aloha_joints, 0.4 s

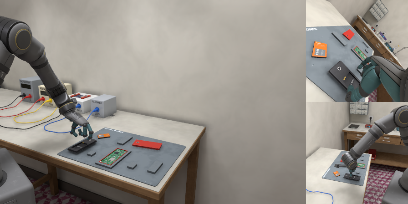R joints -8 27 27 114 126 -67 -41, 420 102 40, 1 0 -100, 31 -95 0, 35, tips 12 7 94, 13 72 95, 5 37 62. Torso joints 477. Base. Camera 31 -692 447, 67 68 -28, 72 -70 2
[-0.137, 0.475, 0.479, 1.990, 2.205, -1.162, -0.707, 0.43, 0.012, 0.007, 0.094, 0.013, 0.072, 0.095, 0.005, 0.037, 0.062, 0.477, 0.000, 0.000, 0.000]

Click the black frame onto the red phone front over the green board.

[-0.152, 0.549, 0.460, 1.954, 2.176, -1.152, -0.676, 0.43, 0.012, 0.007, 0.094, 0.013, 0.072, 0.095, 0.005, 0.037, 0.062, 0.477, 0.000, 0.000, 0.000]
